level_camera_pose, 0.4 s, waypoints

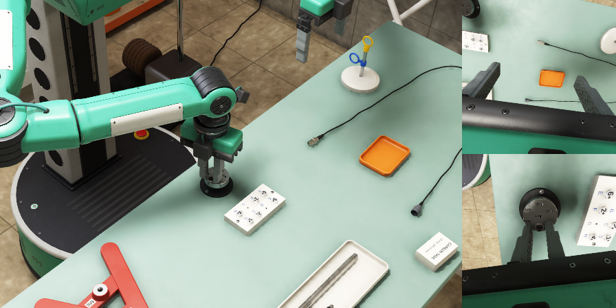R 2 1102 1051, 1 100 -1, 89 -1 -45, 20. L 206 879 1194, 0 100 0, 67 0 74, 110. Camera 1150, 3 71 71, 100 -4 0
R500775513501600499589499455020 L552720548500600500567500574110

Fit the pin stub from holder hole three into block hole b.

R500777513
